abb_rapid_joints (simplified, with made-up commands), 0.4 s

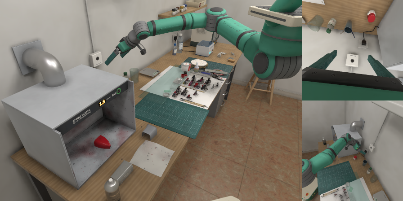R joints 3 98 -96 96 -121 56 -118, 660 534 315, 50 50 -71, -70 71 0, 128. Camera -476 598 770, 80 -21 -56, -24 -97 1
MoveAbsJ [3.5,98.2,-96.3,96.1,-121.3,55.7,-118.2], v10, fine, tool0;
g_MoveTo 128.0;

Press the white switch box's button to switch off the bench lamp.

MoveAbsJ [3.5,98.2,-96.3,96.0,-121.2,55.6,-118.4], v10, fine, tool0;
